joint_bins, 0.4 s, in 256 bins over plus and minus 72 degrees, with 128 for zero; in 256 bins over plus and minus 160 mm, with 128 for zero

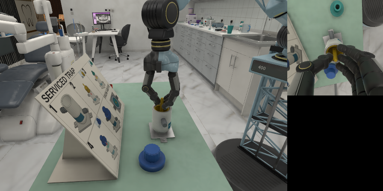R joints 33 43 42 96 -31 56 -123, 749 -37 959, -4 4 -100, -80 60 5, 9, tips 0 -17 176, 30 14 178, 0 16 178, -30 13 178. Torso joints 493. Camera 1037 428 1245, -38 -81 -45, -90 43 -1

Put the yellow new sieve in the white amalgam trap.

128 129 127 128 127 127 128 10 128 128 128 128 128 128 128 129 128 128 128 128 128
